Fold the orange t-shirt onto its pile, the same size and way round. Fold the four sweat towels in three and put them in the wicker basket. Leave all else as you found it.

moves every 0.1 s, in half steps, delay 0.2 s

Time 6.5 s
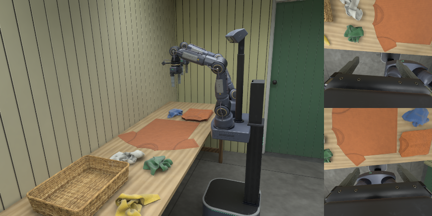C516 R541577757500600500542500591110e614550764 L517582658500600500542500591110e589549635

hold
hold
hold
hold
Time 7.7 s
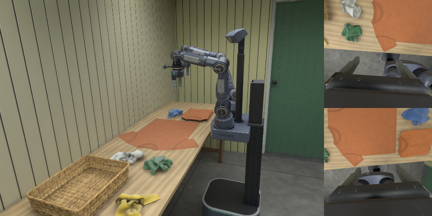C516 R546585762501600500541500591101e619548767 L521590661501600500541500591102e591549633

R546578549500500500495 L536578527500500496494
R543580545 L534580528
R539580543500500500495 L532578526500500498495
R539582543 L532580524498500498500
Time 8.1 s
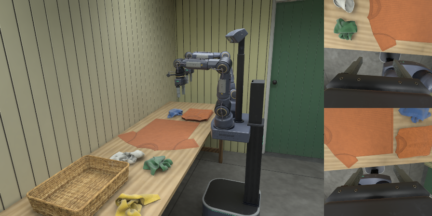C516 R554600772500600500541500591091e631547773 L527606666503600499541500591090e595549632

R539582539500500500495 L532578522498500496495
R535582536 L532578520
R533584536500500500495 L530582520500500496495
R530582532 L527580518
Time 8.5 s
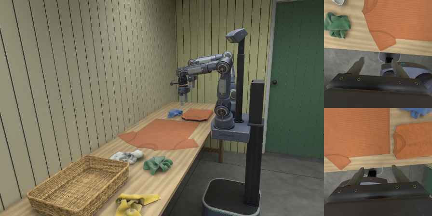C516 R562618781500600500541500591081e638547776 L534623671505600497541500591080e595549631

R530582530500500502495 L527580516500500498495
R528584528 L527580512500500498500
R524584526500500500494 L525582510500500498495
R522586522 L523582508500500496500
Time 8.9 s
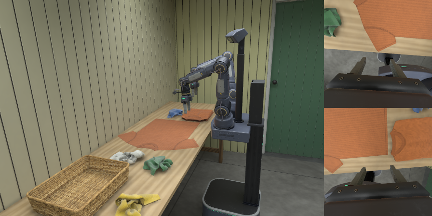C516 R568636787500600500541500591071e640548777 L539640675507600497541500591070e592549633

R519586519500498500495 L521582508498500496495
R517588517 L523584506
R515588515502500502495 L522582504500500498494
R513588511 L520582503500500498500
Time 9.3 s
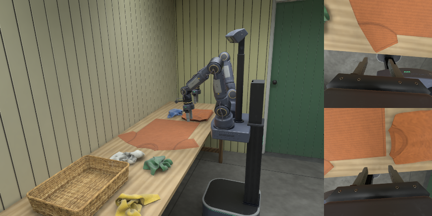C516 R572654792500600499540500591060e634549779 L543658677510599495541500591060e582549637

R511588509500500500495 L518584501500500498496
R509590507 L516586499500500498500
R504588504 L516584495500498498500
R504586500 L514580495
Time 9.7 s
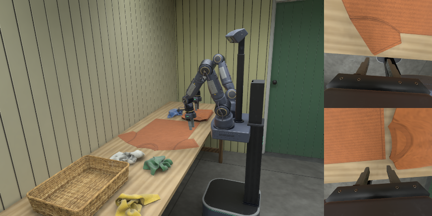C516 R574673795500600500541500591050e623552782 L547675677512599495541500591050e569552643

R502582500 L514576495
R502574500 L512568495
R502566500 L510560495
R502556500 L508550497
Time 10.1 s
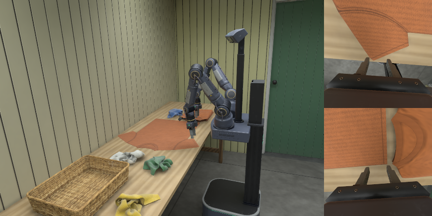C516 R574691795500600500541500591050e607560786 L550692676513599495540499591050e553559652

R502544500 L506540498
R502532500 L504530498
R502522498 L504522498
R502512498
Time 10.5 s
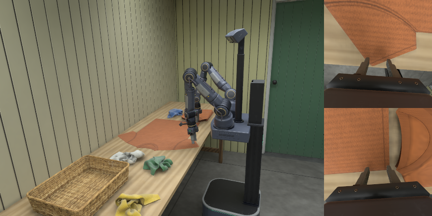C516 R574702795500600500541500591050e597568789 L551702676513599495540500591050e544567663

L502502500
hold
hold
R500498500
hold
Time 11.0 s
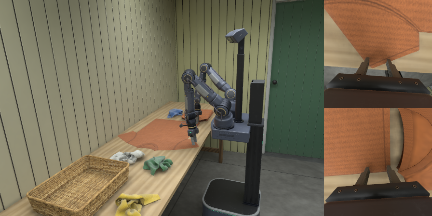C516 R574705795500600500541500591050e595570790 L551704676512599495540500591050e542569667

R502500500 L502500498
R502504500 L502502498
L502504498
R500504500 L502504500
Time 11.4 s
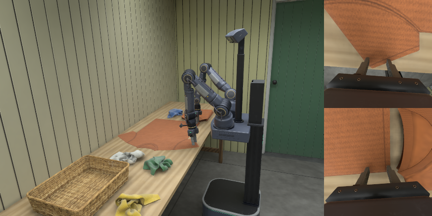C516 R574705795500600500541500591050e595571790 L551705676512599495540500591050e542569667

L502504500
R502504498 L502504500
R502504498 L502504500
R502504500 L504504500
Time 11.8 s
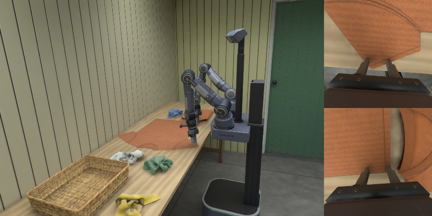C516 R574706795500600500541500591050e594571790 L551706676512599495540500591050e541570668

R502504500 L504504500
R502504500 L502504498
R502504500 L502504498
R502504500
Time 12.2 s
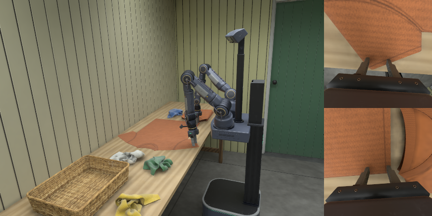C516 R574707795500600500541500591050e593572790 L552707676513599495541500591050e540571669

R502504498 L504504500
R502504498500500500492 L502504500500500500492
R500504496 L504504502
R499502492500500500490 L504504506500500500490
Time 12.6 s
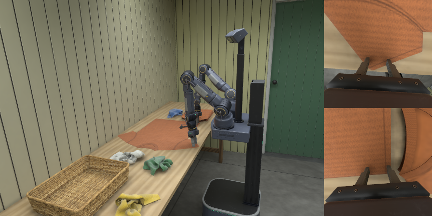C516 R574708795500600500541500591050e593573790 L552708676512599495541500591050e540572671

R497502490 L507504508500500500490
R497504490500500500490 L505502508500500500490
R497504490500500500490 L507502508
R499502490498500502490 L505504508500500498490
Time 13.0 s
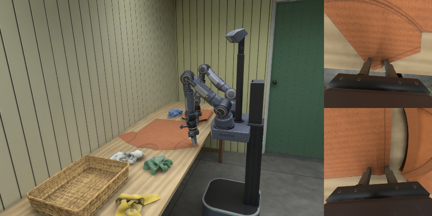C516 R574708794500600500541500591034e592573789 L552708677512599495541500591033e540572672

R499502490 L507502508500500498490
R499504492500500500491 L505502508500500500494
R497502490 L507502508
R497502490500500500493 L505504508500500500492
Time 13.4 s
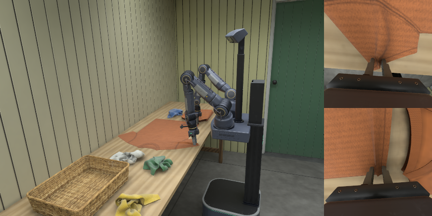C516 R573708792499600500541500591017e591573789 L553708678513599494540500591016e540572673

R497504488498500500493 L507504510500500500492
R497504486 L507502512
hold
R500502494 L504504504
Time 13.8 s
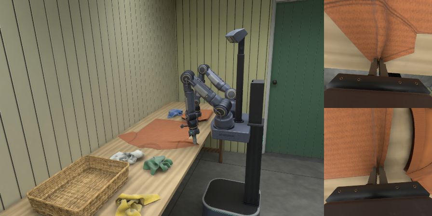C516 R572708791500600500541500591006e590573787 L553708680512599494540500591006e541572676

hold
R502504496
hold
L502502502
hold
hold
L502502500
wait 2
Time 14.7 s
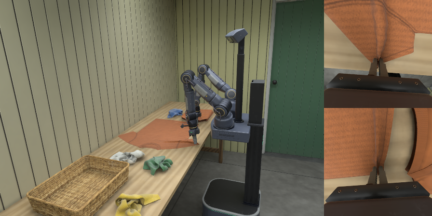C516 R572708790500600500541500591006e590573786 L554708681512599494540500591006e541572677

R500500498 L500494500
R498496498 L496484502
R496490500498500498495 L490472505
R496484500498500496500 L486462507
R494478502498500494500 L482452507
R492474503 L477444510
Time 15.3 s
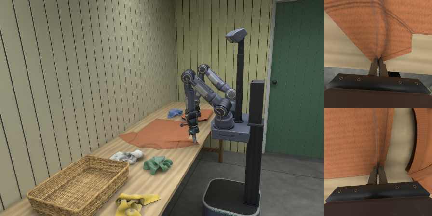C516 R571707790500600499541500591006e590572787 L553705681512599494541500591006e542569672

R488472505498500494500 L469436512502500502500
R486470507498498494500 L463430515
R484470507498500494500 L461432517
R484470507498500494500 L459434519
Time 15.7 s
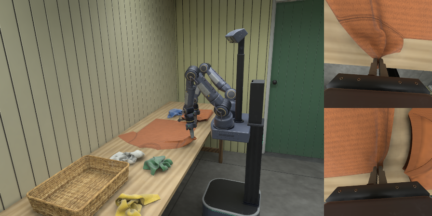C516 R569702791504600498541500591004e593570787 L547693684512599495540500591006e549562659

R481472509497500492500 L455438521500500502500
R481474509497500492500 L453442521
R481478509497500492500 L450448524
R479478510498500494500 L446452524500500502500
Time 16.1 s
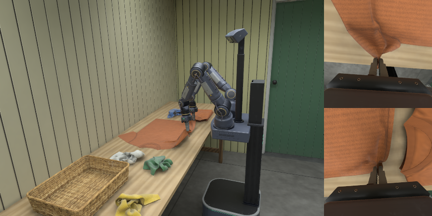C516 R565696793509600496541500591004e596568787 L539679687511599495540500591006e556557652

R477482510498500494500 L440458527
R475482512496500494500 L436464529502500502500
R475486512496500494500 L436472529
R475488512498500494500 L436478529
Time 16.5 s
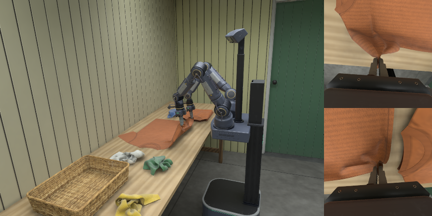C516 R560692795514599494541500591004e595569788 L527669693510599495541500591006e557557652

R475492510497498492500 L436484529500502502500
R473496510497498492500 L436492527
R473498512498500494500 L436500527500500502500
R475500512498500494500 L438506529
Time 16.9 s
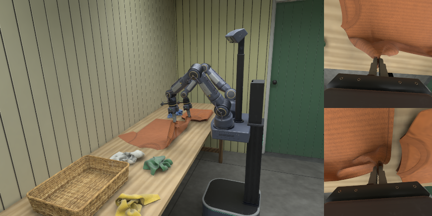C516 R555689797519598491540500591004e593572789 L513665699510599496541499591006e552560655

R475504512498500494500 L438514529502500504500
R475506512498500494500 L436520529
R475510512498500494500 L436528527
R475512510498500494500 L440532529500500502500
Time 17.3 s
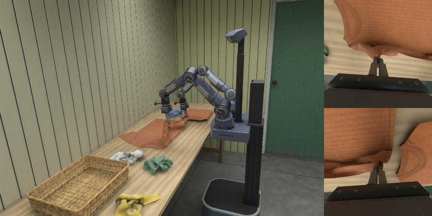C516 R549689800523597489540500592004e588577790 L500666705509600497541500591006e544566661

R479514510498500494500 L446538526
R481516509498500494500 L448544524
R483520509498500494500 L451550520502500504500e462560525
R482522507497500492500 L455556519e464564523
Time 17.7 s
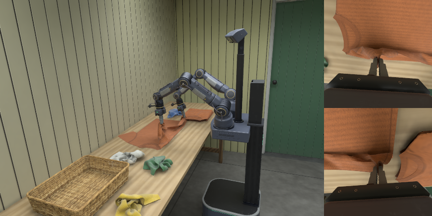C516 R543692802528595487540500591004e583584791 L487673711508600497541500591006e535577669

R482524505497500492500 L459560517
R484524505498500494500 L461562517
R486524507498500494500 L465562515500500502500
R490522507498500496500 L471556514
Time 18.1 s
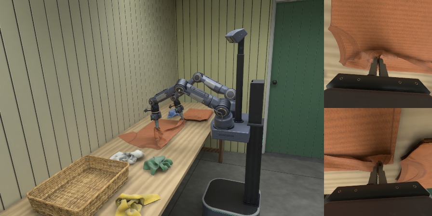C516 R539697804533593485541500591004e578593792 L477684715507600498541499591006e528589674

R492520505498500496500 L477550512
R494516502498500496500 L483542509
R494514500 L486536505
R496512500500500498500 L488530505502500502500
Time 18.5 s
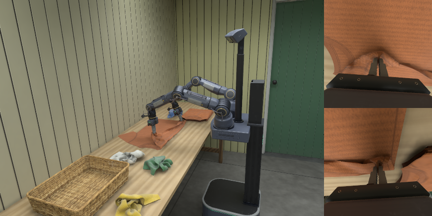C516 R537702805536592484541500591004e575601792 L470696719507600498541500591006e524602679

R498508502500500498500 L492522505502500504500
R500506502 L496514502
L500508500
hold
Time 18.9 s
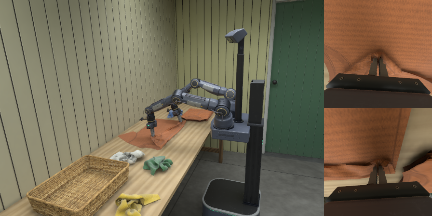C516 R535704806538591483541500591004e573605792 L467703720505600498541499591006e522609681

R502500498
L502498500
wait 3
R504498498 L504498500
hold
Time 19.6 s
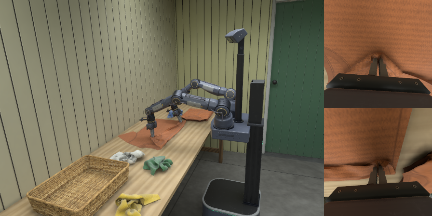C516 R535705806538591483541500591004e573606792 L467704720505600498541499591006e522610682

hold
L502498498
hold
L504498498
R504498498 B501500500
R508498497 L508498497 B503500500
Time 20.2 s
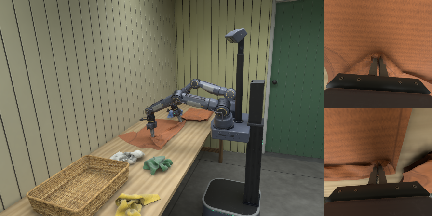C516 R535705806538591483541500591004e573606792 L467704720505600498541499591006e522610682

R510498497 L510500497 B504500500
R512500495 L512500495 B506500500
R516500493 L516498493 B507500500
R518498493 L518496493 B508500500
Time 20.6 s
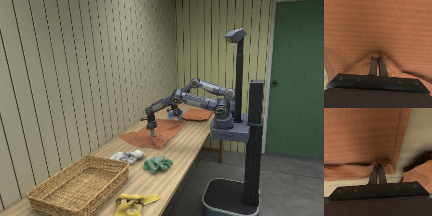C516 R535705806538591483541500591004e572605793 L467704720505600498541499591006e522608681

R520498493 L520500493 B509500500
R521498492 L521498490 B511500501
R523500490 L523498490 B512500501
R525500490 L523500490 B513500500
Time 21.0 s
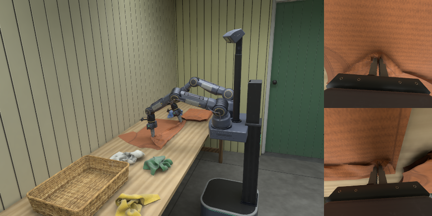C516 R536705806538591483541500591004e571602794 L467704720505600499541499591006e519605681

R527498488 L527498488 B514500500
R529498488 L529498488 B515500500
R531498488 L529498488 B515500500
R531500488 L531500488 B516500500
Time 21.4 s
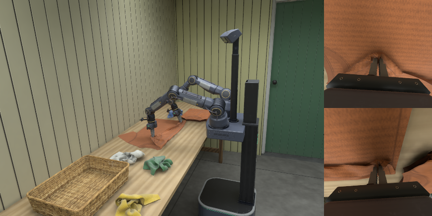C516 R535705806538591483541500591004e567598796 L467704720505600499541499591006e515601681

R531498488 L531498488 B516500501
R533498486500500498500 L533498488 B517500501
R533498486 L533498488 B517500500
R535500485 L535500485 B518500500
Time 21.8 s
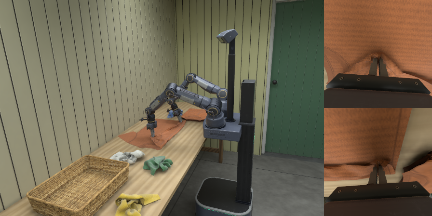C516 R535705806538591483540500591004e564593799 L467704720505600499541499591006e511596682

R535500485 L533500486 B518500500
R535498485 L533498486 B518500501
R533498488 L531498488 B517500501
R533498488 L533498488 B517500500
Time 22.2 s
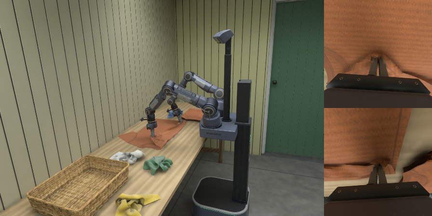C516 R535705806539591483540500591004e559589802 L467704720505600499541499591006e506591683

R533500486 L533498488500502498500e503490490 B517500500
R531500488 L531500488e503490490 B517501500
R531498488 L529498486500500500500e505488492 B516501501
R529498488 L529498488e508488495 B515500500
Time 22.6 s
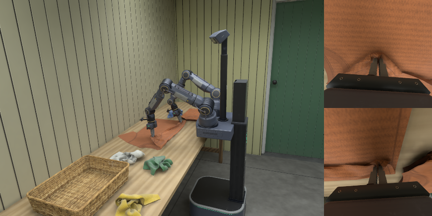C516 R535705806539590483541500591004e554586804 L467704721506600498541499591006e501587684

R527500488 L529500488e506490496 B514499500
R525498490 L525498490 B513500500
R523498490 L521498490 B512500501
R521498490 L521500490 B511500500
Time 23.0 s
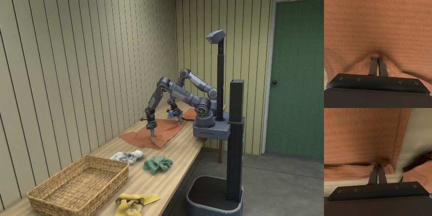C516 R535705806539591483540500591004e550583807 L467704721505600498541499591006e497584685

R519500491 L520500493 B510500500
R520500493 L518498495 B509500500
R516500493 L514498495 B508500501
R514498495 L514498495 B507500500
